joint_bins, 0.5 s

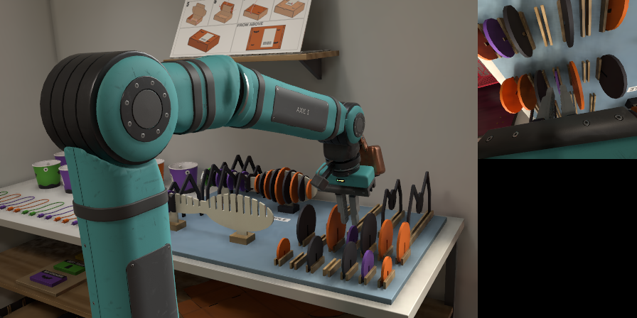R joints 4 -7 113 2 60 -6, 632 -33 95, 26 1 -97, -3 100 0, 12. Camera -346 -433 475, 80 56 -22, 56 -83 -6

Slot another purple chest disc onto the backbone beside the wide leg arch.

128 129 131 128 125 128 43
